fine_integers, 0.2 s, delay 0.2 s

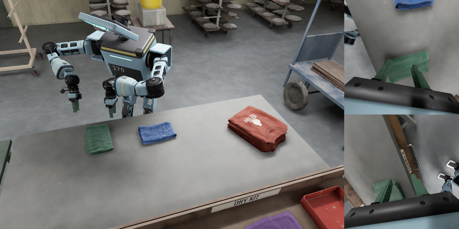R 418 -233 910, 41 22 -88, -78 -41 -47, 51. L 404 69 968, 20 6 -98, 94 28 21, 54. Base. Camera 1358 849 2004, -70 -27 -66, -37 93 3
41806,-23316,90983,-23149,13948,-3352,5084,40430,6929,96760,17876,24122,2564,5371,0,0,0

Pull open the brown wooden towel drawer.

39545,-26258,85062,-22236,11820,-3926,4784,40464,6931,96774,17878,24126,2572,5371,-8,14,0
